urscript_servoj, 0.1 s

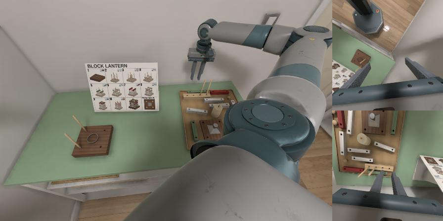R joints 74 92 -80 100 89 -81 54, 444 -650 989, 5 1 -100, 71 70 4, 28. L joints 101 47 -71 102 -76 115 -121, 562 289 1241, 0 0 -100, 0 100 0, 128. Torso joints 766. Base. Head -46 50. Camera 108 -57 1486, 44 -46 -77, -72 -70 0
servoj([1.2933, 1.6003, -1.3880, 1.7505, 1.5573, -1.4204, 0.9432]) # right
rq_move(198) # right
servoj([1.7657, 0.8246, -1.2339, 1.7782, -1.3229, 2.0048, -2.1099]) # left
rq_move(0) # left
set_torso([0.766])
set_base([0.000, 0.000, 0.0000])
set_head([-0.8019, 0.8792])

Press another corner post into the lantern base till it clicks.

servoj([1.2694, 1.6617, -1.3897, 1.6381, 1.5936, -1.3871, 0.7704]) # right
servoj([1.7654, 0.8243, -1.2343, 1.7772, -1.3238, 2.0051, -2.1108]) # left
set_base([0.000, 0.000, 0.0003])
set_head([-0.8005, 0.8790])
